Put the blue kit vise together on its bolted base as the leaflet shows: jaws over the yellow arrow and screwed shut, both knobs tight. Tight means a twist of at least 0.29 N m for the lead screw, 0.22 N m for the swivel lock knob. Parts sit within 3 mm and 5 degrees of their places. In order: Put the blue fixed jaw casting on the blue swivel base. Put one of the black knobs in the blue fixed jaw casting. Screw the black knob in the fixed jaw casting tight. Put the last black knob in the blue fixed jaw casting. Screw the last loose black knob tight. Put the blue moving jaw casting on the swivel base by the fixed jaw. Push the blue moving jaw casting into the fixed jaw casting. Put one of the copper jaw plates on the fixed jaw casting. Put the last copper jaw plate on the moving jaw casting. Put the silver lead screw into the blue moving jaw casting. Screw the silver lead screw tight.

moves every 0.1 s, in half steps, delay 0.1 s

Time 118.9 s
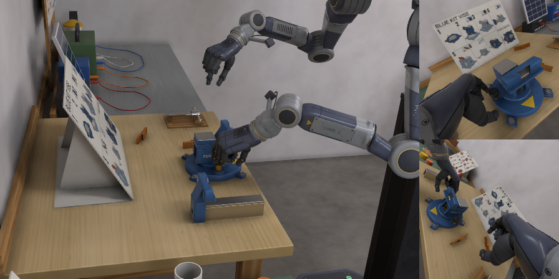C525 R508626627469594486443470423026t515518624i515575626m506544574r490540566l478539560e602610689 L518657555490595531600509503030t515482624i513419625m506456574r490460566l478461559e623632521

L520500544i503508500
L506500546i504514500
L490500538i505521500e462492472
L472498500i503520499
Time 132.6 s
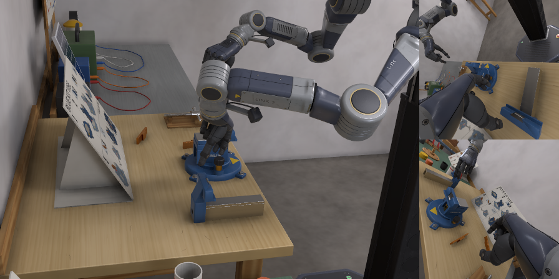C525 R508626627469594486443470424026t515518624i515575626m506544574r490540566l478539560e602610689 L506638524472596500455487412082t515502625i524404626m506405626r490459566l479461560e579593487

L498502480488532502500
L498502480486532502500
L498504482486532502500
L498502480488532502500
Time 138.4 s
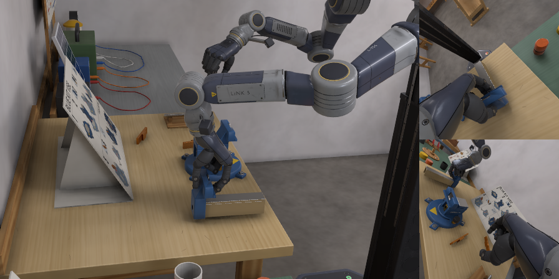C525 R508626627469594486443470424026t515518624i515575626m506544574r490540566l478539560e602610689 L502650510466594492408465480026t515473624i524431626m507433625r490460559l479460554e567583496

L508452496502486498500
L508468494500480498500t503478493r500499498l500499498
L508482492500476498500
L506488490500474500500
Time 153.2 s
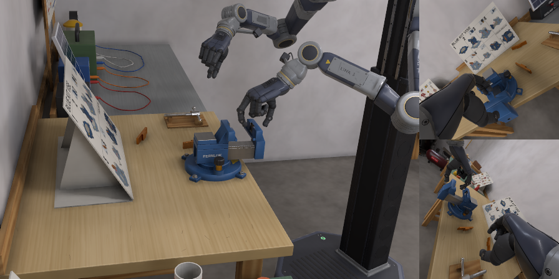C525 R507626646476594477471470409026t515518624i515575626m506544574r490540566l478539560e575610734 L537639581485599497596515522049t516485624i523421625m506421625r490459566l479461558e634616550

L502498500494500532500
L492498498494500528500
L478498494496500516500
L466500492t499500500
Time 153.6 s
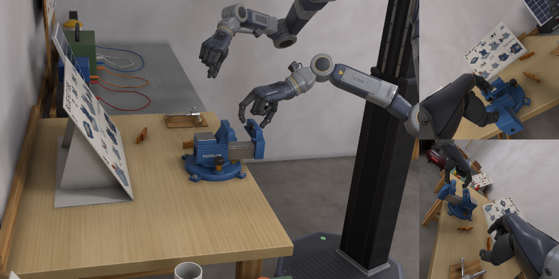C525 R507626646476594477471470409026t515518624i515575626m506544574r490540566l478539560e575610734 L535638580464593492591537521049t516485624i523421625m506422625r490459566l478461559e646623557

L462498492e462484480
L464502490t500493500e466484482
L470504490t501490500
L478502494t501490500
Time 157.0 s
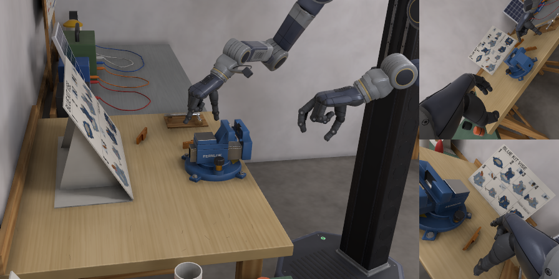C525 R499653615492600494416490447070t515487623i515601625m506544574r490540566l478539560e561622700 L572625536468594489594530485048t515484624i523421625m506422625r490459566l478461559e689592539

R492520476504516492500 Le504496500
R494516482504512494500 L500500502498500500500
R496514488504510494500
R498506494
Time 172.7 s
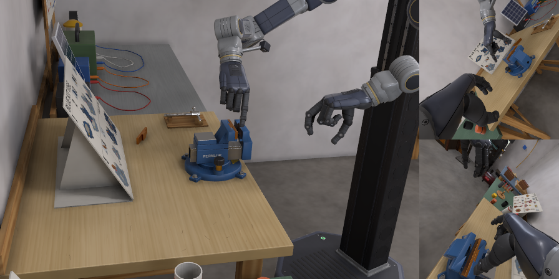C525 R523629570495600498521499402072t515488623i515606623m506543574r490540566l479539559e535596669 L574626534468594489594530482048t515484624i523421625m506422625r490459566l478461559e692591540

hold
hold
hold
hold
hold
hold
hold
hold
R500498504
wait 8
R502478504496500502500
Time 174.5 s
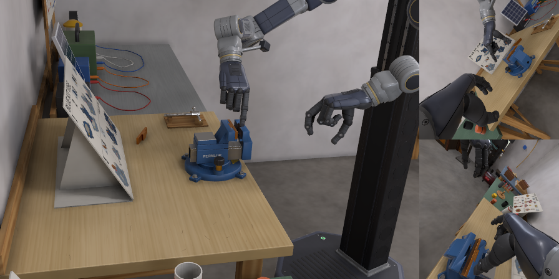C525 R523629570495600498521500402072t515488623i515606623m506543574r490540566l479539559e535596669 L574626533468594489594530482048t515484624i523421625m506422625r490459566l478461559e692591540

R502456504492500504500
R502442504492500504500
R500432504494500502500
R500426504500500500500e480460492
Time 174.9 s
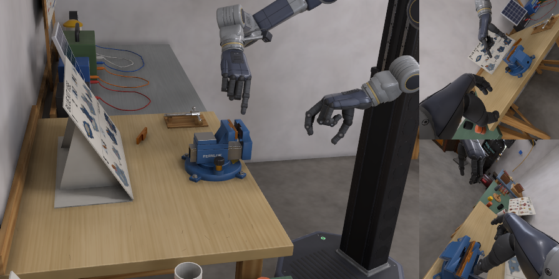C525 R523619570493600494521495402072t515488623i515606623m506543574r490540566l479539559e534595670 L574626534468594489594530482048t515484624i523421625m506422625r490459566l478461559e692591540

R500424502504500498500e480450484
R502432500506500496500e484450478
R502446500508500496500e490458478
R502470502
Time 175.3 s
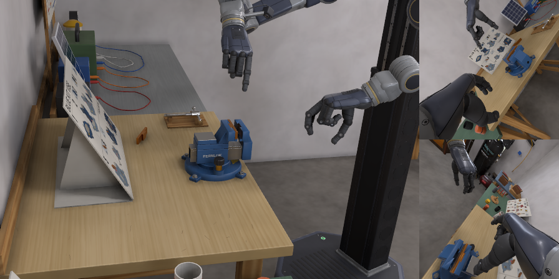C525 R523604570495600497521498402072t515488623i515606623m506543574r490540566l479539559e530585667 L574626533468594489594530482048t515484624i523421625m506422625r490459566l478461559e692591540

hold
R500498504
hold
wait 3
R502502504 L502500502
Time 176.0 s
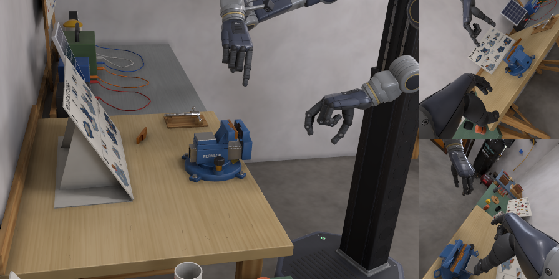C525 R523602570495600498521499402072t515488623i515606623m506543574r490540566l479539559e529582665 L574626533468594489594530482048t515484624i523421625m506422625r490459566l478461559e692591540

R502510504e500512498 L502510502e498512498
R500524504e500526498 L500524504e498528498
R500538502e500538498 L500538504e496538498
R500550502e502546500 L500548502e498544500
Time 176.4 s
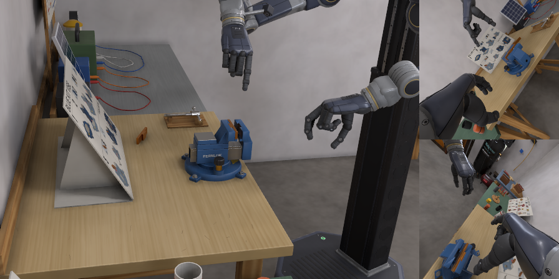C525 R523606570495600498521499402072t515488623i515606623m506543574r490540566l479539559e529585665 L574630534468594489594530482048t515484624i523421625m506422625r490459566l478461559e692594540

R502548502e502546500 L502548502e498546500
R502542504e500544500 L502542502e498544500
R502538504e500540498 L500538504e496542498
R500536504e500538498 L500536504e496540498
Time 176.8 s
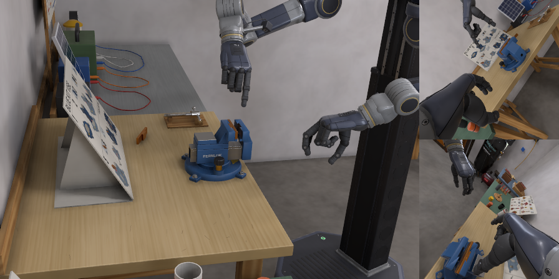C525 R523617570495600498521499402072t515488623i515606623m506543574r490540566l479539559e529596665 L574641533468594489594530482048t515484624i523421625m506422625r490459566l478461559e692604541

R500536502e500538498 L500536502e498538498
R502530502e498534496 L502530502e498534496
R502514502e498520496 L502514502e498522494
hold
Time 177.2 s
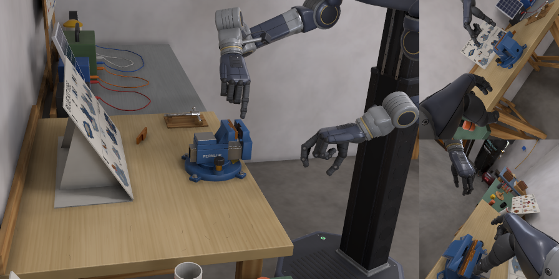C525 R523624570495600498521499402072t515488623i515606623m506543574r490540566l479539559e529604665 L574648533468594489594530482048t515484624i523421625m506422625r490459566l478461559e692612540

hold
hold
R500502504
hold
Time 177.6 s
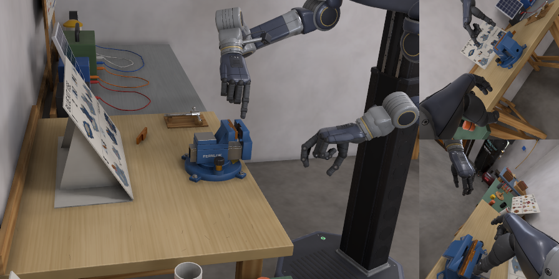C525 R523624570495600498521499402072t515488623i515606623m506543574r490540566l479539559e529605665 L574648534468594489594530482048t515484624i523421625m506422625r490459566l478461559e692613540

hold
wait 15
R490502506498502500500
R450518516496508504500
R386542541494518510500e496514540
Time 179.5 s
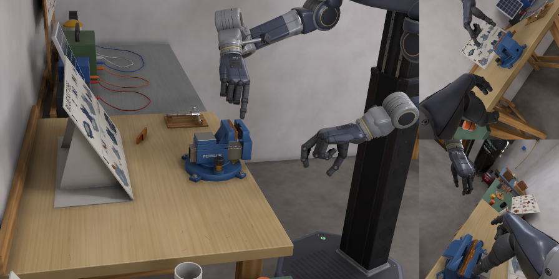C525 R522624570495600498520499402072t515488623i515606623m506543574r490540566l479539559e529605665 L574648533468594489594530482048t515484624i523421625m506422625r490459566l478461559e692613540

R323568577494530518500e496520564
R287588620496536524500e499528578
R285598658500538528500e505532584
R315596677506534530500e511530578
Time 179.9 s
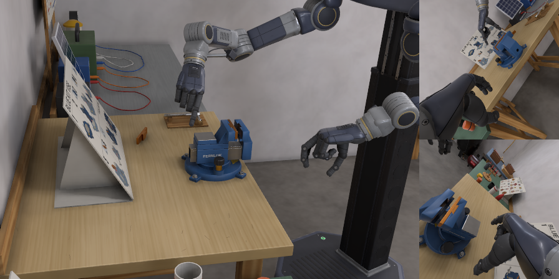C525 R486639586482598497500497400072t515488623i515606623m506543574r490540566l479539559e528610678 L574648533468594489594530482048t515484624i523421625m506422625r490459566l478461559e692613540

R365580659508528526500e514524562 L502498502
R423550609508518516500
R470520550
R494502510502502504500
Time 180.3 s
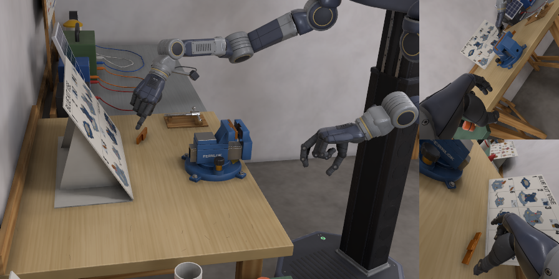C525 R454656619467594507480500402072t515488623i515606623m506543574r490540566l479539559e531615692 L574648534468594488594530482048t515484624i523421625m506422625r490459566l478461559e692613540

hold
hold
hold
hold
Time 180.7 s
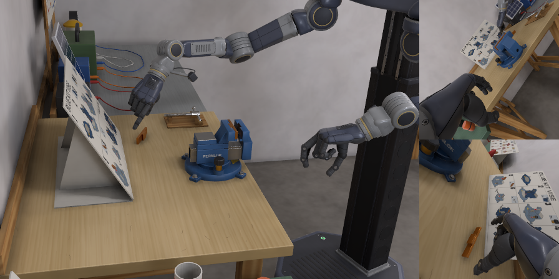C525 R452656620465593508479500402072t515488623i515606623m506543574r490540566l479539559e531615692 L574648533468594489594530482048t515484624i523421625m506422625r490459566l478461559e692613540

hold
R504498500
hold
hold
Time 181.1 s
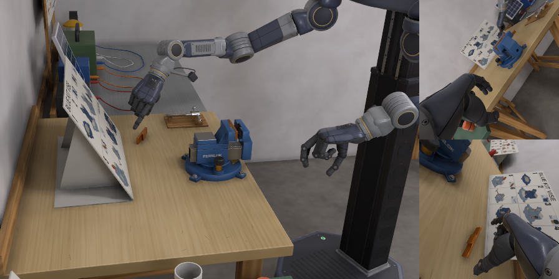C525 R453656620465593508479500402072t515488623i515606623m506543574r490540566l479539559e531615693 L574648534468594489594530482048t515484624i523421625m506422625r490459566l478461559e692613540

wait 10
R504514500
R504530500498498500500
R504536502
R502532502
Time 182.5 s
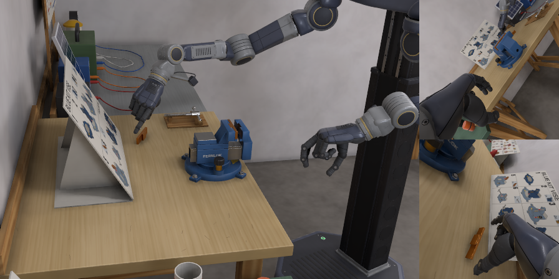C525 R453661620465593507480500402072t515488623i515606623m506543574r490540566l479539559e532617692 L574648534468594489594530482048t515484624i523421625m506422625r490459566l478461559e692613540

R502528502
R502522502
R502512500
R504502500
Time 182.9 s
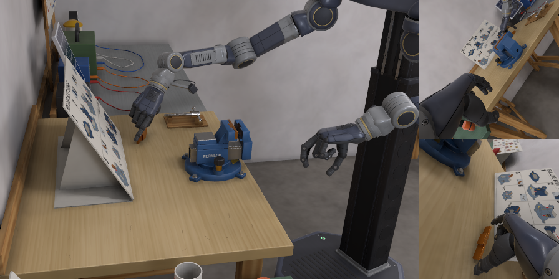C525 R453667620465593507480500402072t515488623i515606623m506543574r490540566l479539559e533619691 L574648534468594489594530482048t515484624i523421625m506422625r490459566l478461559e692613540

hold
hold
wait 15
Rt500507502i500494502
R500500502t500509501i500488502
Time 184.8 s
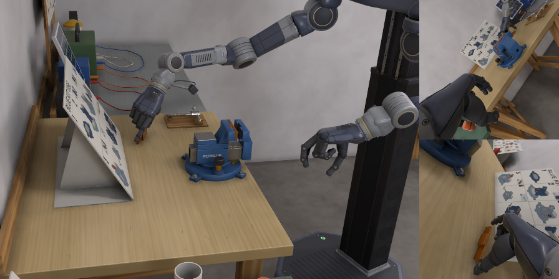C525 R453667620465593507480500402072t515488623i515606623m506543574r490540566l479539559e533619691 L574648534468594489594530482048t515484624i523421625m506422625r490459566l478461559e692613540

R500500502502502500500t500508501
Rt500505500
R502498500500500500500t500503501i500497501
Rt500509502i500492502m500500498r500500498l500500499
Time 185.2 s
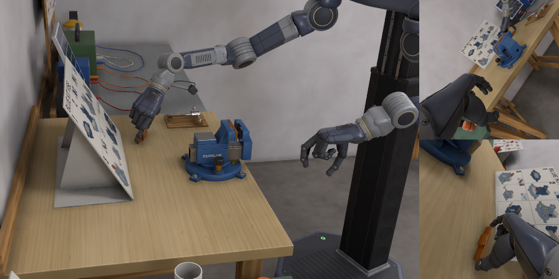C525 R453667620465593508479500402061t516495624i515597625m506543574r490540566l479539559e533619691 L574648534468594489594530482048t515484624i523421625m506422625r490459566l478461559e692613540

R502500502t499515502i500486502m500500497r500500497l501500497
Rt499516502i500485502m500500497
Rt500516502m500500497r500500497
Rm500500497r500500497l500500498
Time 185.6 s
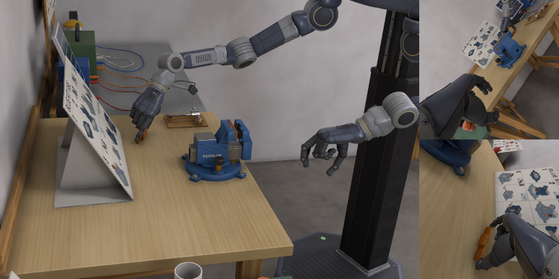C525 R453667620465593508479500402059t515496625i515596626m506544571r490540563l479539557e533619691 L574648534468594489594530482048t515484624i523421625m506422625r490459566l478461559e692613540

Rm500500497l500500498
Rm500500497r500500497l500500498
R502496502i501485501m500500497l500501498
R502478500m500500497r500501497l500501498
R504456500
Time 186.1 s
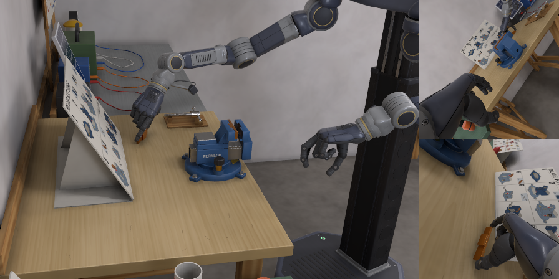C525 R453667620466594508479500402059t515496625i515596626m506544567r490540559l479540554e533619691 L574648534468594489594530482048t515484624i523421625m506422625r490459566l478461559e692613540

R512434494500498500500m500500497r500501498l500501498
R522424490500496500500
R536422482498494500500e490476514
R548424474498492500500m500501499r499501499l500501499
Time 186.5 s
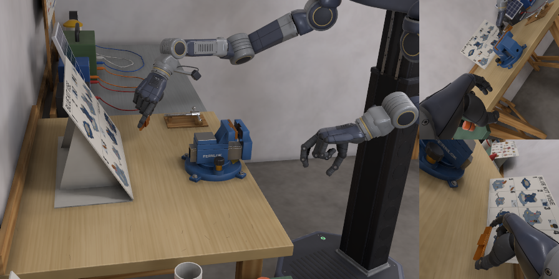C525 R456653618465593507481500402059t515496625i515596625m506544563r490541557l478541552e532616693 L574648534468594489594530482048t515484624i523421625m506422625r490459566l478461559e692613540

R554424470500490500500
R554426470498490498500
R558432466498490498500r500502499
R564440463498490500500
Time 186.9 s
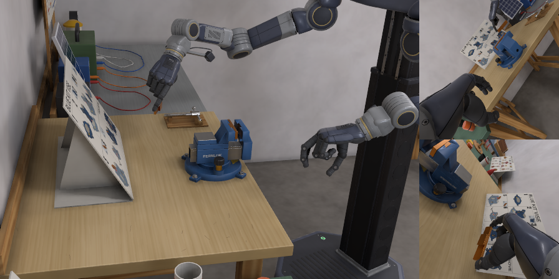C525 R468636611465594503488499401059t515496625i515596625m506545563r490542556l478542551e530612695 L574648534468594489594530482048t515484624i523421625m506422625r490459566l478461559e692613540

R572450461498488500500e492486492
R576462459498488498500e492488490
R580476457498486498500e496496484
R582488455498486500500e500504480
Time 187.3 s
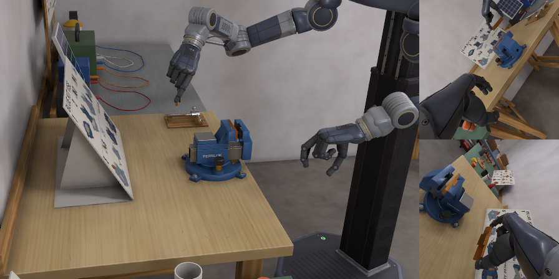C525 R484627601465594499497498400059t515496625i515596625m506545563r490543556l478542551e528609693 L574648534468594489594530482048t515484624i523421625m506422625r490459566l478461559e692613540

R582496455498486500500e500506478
R580500455498486500500
R576502457498488500500
R572502461498488500500
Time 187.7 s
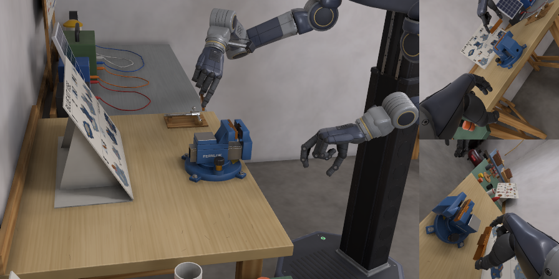C525 R502626591465593494508496400059t515496625i515596625m506545563r490543556l478542551e529611689 L574648534468594489594530482048t515484624i523421625m506422625r490459566l478461559e692613540

R566504467498488500500
R560504468498490500500
R552504472498490500500e500498478
R546506476498492500500
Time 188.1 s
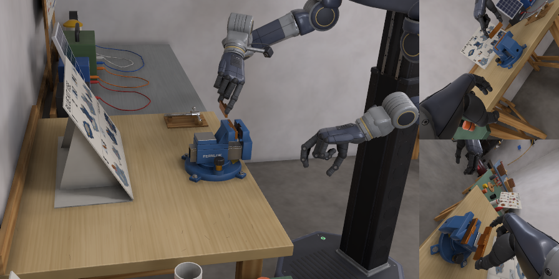C525 R516627582466593490516495401059t515496625i515596625m506545563r490543556l478542551e529613683 L574648534468594489594530482048t515484624i523421625m506422625r490459566l478461559e692613540

R540508480498494500500
R532514484500494500500
R520518490
R510518496
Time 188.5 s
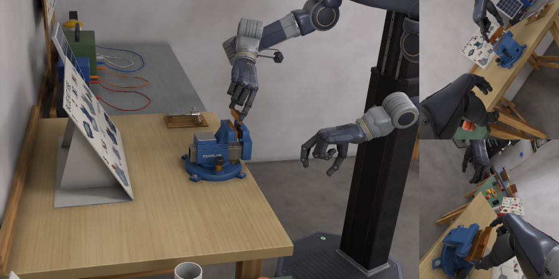C525 R524630578466593488521495402059t515496625i515596625m506545563r490543556l478542551e530613680 L574648533468594489594530482048t515484624i523421625m506422625r490459566l478461559e692613540

R506510502
hold
R500498504498500502500
R500498502
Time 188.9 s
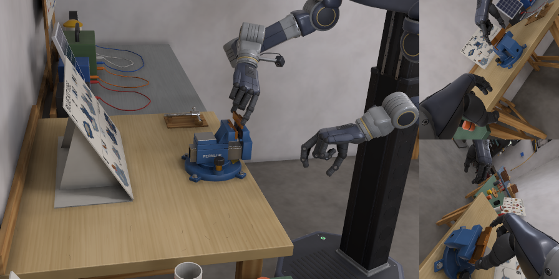C525 R525633577466593488521495402059t515496625i515596625m506545563r490543556l478542551e531615680 L574648533468594489594530482048t515484624i523421625m506422625r490459566l478461559e692613540

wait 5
R500498504
hold
hold
hold
R498504504496498498500
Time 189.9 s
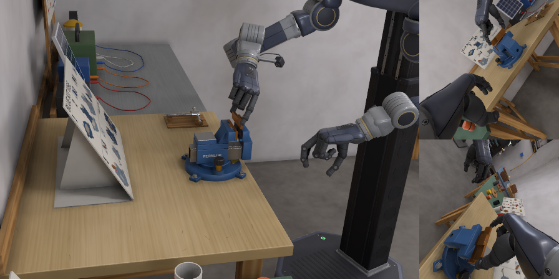C525 R525633577465593487521495402059t515496625i515596625m506545563r490543556l478542551e531615680 L574648533468594489594530482048t515484624i523421625m506422625r490459566l478461559e692613540

R496508506492498496500
R498510506492500496500
R502508504
R502504504500500500500
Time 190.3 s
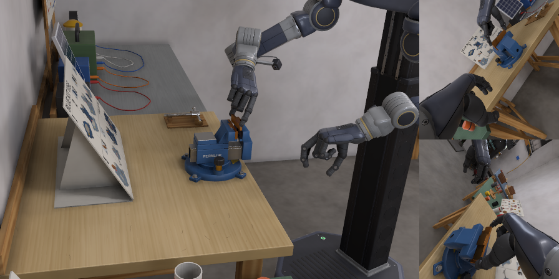C525 R524635578468593483522490403059t515496625i515596625m506545563r490543556l478542551e533619682 L574648534468594489594530482048t515484624i523421625m506422625r490459566l478461559e692613540

R502502506
R502500508504500502500
R502502508508500502500
R500500502514500502500
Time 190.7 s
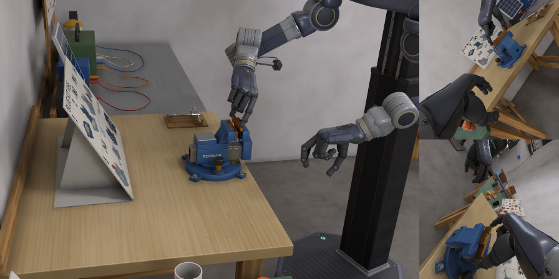C525 R524635579467593485522492403058t516497625i515596625m506545563r490543556l478542551e533619683 L574648533468594489594530482048t515484624i523421625m506422625r490459566l478461559e692613540

R500500498516500502500
R502502498510500502500
R502504500
hold
